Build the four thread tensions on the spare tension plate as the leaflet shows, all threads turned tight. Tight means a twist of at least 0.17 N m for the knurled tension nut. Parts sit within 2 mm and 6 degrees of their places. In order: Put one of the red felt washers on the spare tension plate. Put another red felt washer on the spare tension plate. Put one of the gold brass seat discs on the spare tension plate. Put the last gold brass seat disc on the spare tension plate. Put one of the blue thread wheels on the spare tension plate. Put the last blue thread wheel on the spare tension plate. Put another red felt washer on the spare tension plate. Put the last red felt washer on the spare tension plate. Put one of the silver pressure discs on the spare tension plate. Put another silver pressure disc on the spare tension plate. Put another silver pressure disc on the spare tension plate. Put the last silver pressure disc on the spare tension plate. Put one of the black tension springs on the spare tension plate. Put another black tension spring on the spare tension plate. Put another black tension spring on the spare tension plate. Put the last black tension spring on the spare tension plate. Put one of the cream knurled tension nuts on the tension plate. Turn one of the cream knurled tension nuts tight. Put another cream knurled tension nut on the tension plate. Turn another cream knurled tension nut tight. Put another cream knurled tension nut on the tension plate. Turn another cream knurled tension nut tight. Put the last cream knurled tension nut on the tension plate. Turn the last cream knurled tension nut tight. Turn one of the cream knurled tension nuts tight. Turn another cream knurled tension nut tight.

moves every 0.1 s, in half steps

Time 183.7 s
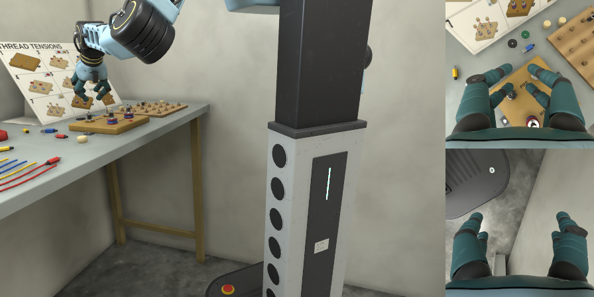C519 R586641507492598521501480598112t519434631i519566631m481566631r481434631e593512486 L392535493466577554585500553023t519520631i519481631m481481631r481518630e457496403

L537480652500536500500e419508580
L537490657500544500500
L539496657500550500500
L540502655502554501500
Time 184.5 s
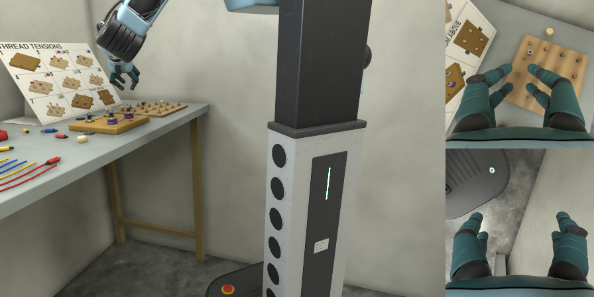C519 R586641507492598520501480598112t519434631i519566631m481566631r481434631e593512486 L405536548501577564600500499023t519520631i519481631m481481631r481519631e436497443

L535538630502544501500
L528544608502536501500
L523546573502522501500
L515542543
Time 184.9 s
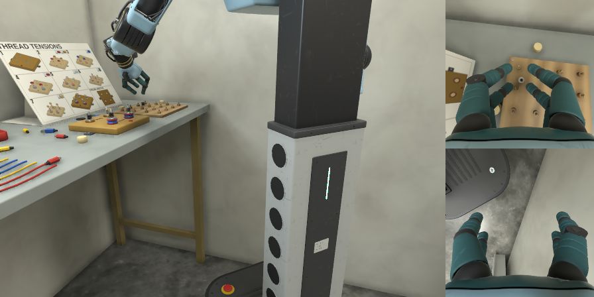C519 R586641507492598520501480598112t519434631i519566631m481566631r481434631e593512486 L410543568515577562597499477023t519520631i519481631m481481631r481519631e438492467

L510530517
hold
L503504499499500502500
hold
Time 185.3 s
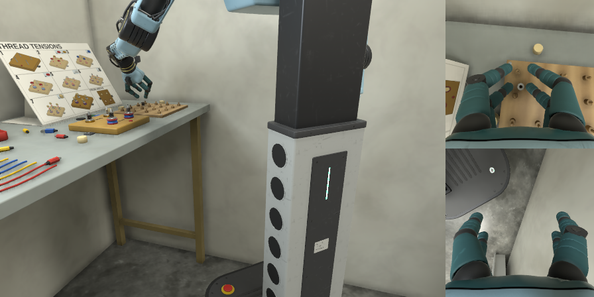C519 R586641507492598520501480598112t519434631i519566631m481566631r481434631e593512486 L412547571516577562597500476023t519520631i519481631m481481631r481519631e439491470

hold
L503514499
L505528498
L505536498
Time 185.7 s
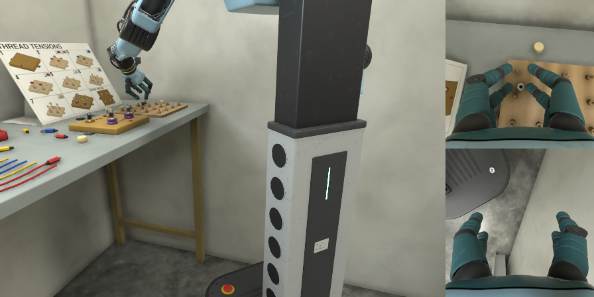C519 R586641507492598520501480598112t519434631i519566631m481566631r481434631e593512486 L412549571516577562597500475023t519520631i519481631m481481631r481519631e440491471

L505532498
hold
L501508498
hold
